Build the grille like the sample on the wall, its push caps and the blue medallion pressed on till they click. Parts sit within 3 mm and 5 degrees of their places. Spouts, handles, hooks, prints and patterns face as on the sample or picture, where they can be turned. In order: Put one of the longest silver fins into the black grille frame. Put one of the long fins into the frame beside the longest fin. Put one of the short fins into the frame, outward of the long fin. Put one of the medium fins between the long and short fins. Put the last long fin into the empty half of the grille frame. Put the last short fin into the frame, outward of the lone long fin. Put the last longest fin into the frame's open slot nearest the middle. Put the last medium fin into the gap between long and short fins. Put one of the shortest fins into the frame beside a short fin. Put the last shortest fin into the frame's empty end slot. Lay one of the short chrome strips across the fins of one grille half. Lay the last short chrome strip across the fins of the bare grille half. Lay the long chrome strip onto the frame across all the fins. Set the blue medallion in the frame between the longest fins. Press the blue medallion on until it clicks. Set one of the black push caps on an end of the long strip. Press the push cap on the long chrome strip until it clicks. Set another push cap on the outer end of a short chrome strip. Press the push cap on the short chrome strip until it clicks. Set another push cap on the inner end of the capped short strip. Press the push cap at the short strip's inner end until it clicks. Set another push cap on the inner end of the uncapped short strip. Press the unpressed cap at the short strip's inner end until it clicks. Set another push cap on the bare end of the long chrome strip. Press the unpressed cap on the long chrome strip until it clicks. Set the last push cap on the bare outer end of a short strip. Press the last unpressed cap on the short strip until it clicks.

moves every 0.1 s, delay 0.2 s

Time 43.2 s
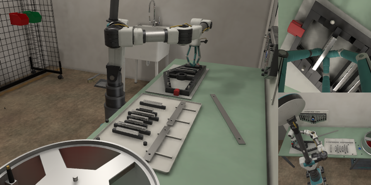C525 R597643687501600499463500407005t500489697i503507696m496507696e560572606

Ri501500500m499500500
Rt500499500i501501500m499501500
Rt500499499i501500499m499500499
Rt500498500i502501500m498501500
Rt500497500i502501500m498501500
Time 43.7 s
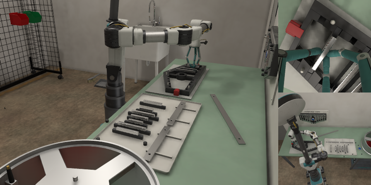C525 R597645687501600499463500407011t500485697i505509697m494509697e560573606

Rt500498500i502501500m498501500
Rt500501500
Rt500500501i507501501m494501501
R499493500t500498502i509501502m493501502
R499484500t500496502i508500502m493501502
R495471493t500495501i506501501m494501501
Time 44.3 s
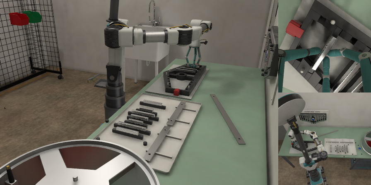C525 R597645687501600499463500407018t500483698i510510698m489510697e560573606

R486459479i504501501m496501501
R476458460
R465465441500501500500
R457479428i501500500m499500500
R453489421
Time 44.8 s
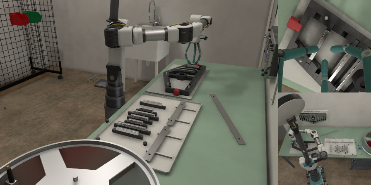C525 R593633680502600499463500407031t500478699i519511700m481511699e560566594

R451495418
R451498418
R451499418
R451500418500501501500
R450500418
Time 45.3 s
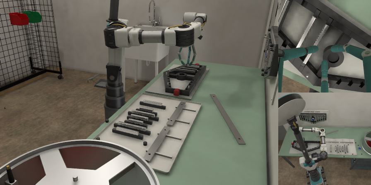C525 R578629653502600500462501407032t500478699i519511700m481511699e554566567

R450500418
R450499418499501502500
R451499419e427503428
R451499419
R451499419
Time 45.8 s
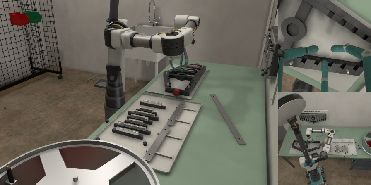C525 R558629617502600501461501408032t500478699i519511700m481511699e530569530

R451499419
R451499419
R451499419499501501500
R451499419
R451500419
